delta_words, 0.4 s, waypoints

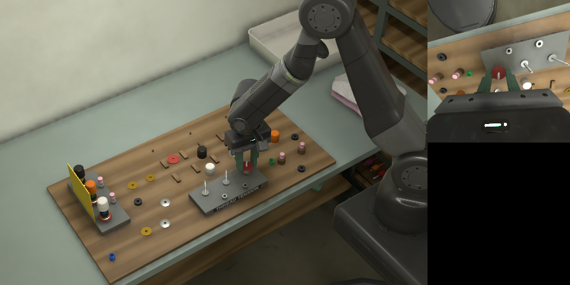R 83 1241 1178, 0 100 0, -90 0 -44, 31. Base. Camera 2091, 0 70 71, 100 0 0

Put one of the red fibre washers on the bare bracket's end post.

R down 19 open 11 B500500500
